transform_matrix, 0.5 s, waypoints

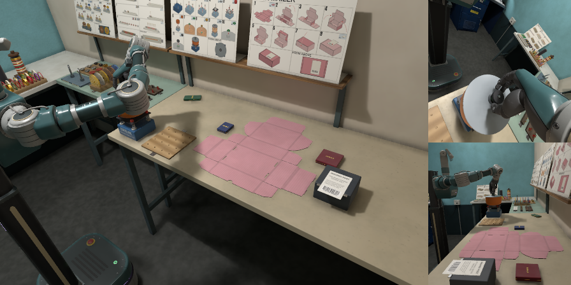R 519 -57 229, 1 1 -100, -51 86 0, 35, tips 15 22 125, 24 72 125, 6 72 125, -10 40 66, -21 39 60. Base. Camera -202 -1177 834, 60 53 -60, 60 -79 -9
matrix: -0.860 -0.511 0.009 0.519 -0.511 0.860 0.010 -0.057 -0.013 0.004 -1.000 0.229; gripper: 0.035; thumb: 0.015 0.022 0.125; index: 0.024 0.072 0.125; middle: 0.006 0.072 0.125; ring: -0.010 0.040 0.066; little: -0.021 0.039 0.060
base: 0.000 0.000 0.000

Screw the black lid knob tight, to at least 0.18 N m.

matrix: 0.021 -1.000 0.004 0.520 -1.000 -0.021 0.000 -0.057 0.000 -0.004 -1.000 0.229; middle: 0.006 0.071 0.125
